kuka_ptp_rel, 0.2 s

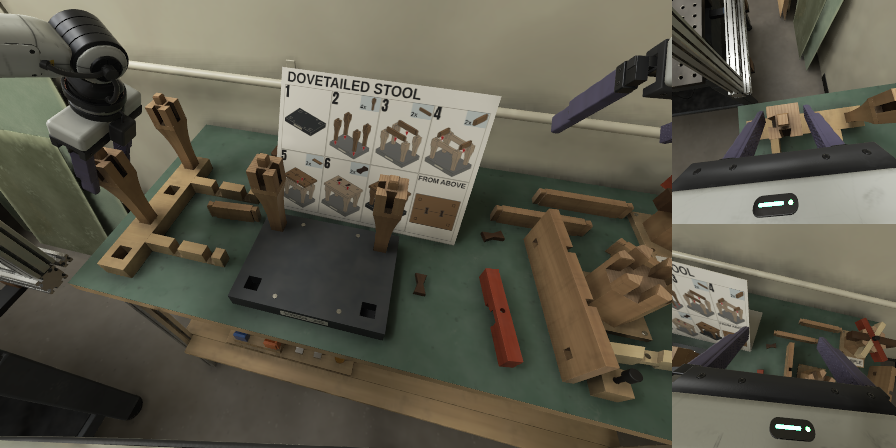R joints 69 69 -43 118 -112 95 47, 513 -361 312, 57 -7 -82, -13 -99 0, 128. L joints 112 43 -129 83 -99 82 116, 555 438 172, 11 49 -87, 98 -21 0, 72. Torso joints 371. Base. Head 2 52. Camera 145 3 553, 62 2 -79, 3 -100 0

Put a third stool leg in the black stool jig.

L: PTP_REL {A1 -0.08, A2 -0.14, A3 -0.03, A4 -0.04, A5 0.02, A6 0.02, A7 0.18}
L: GRIP(31.9)
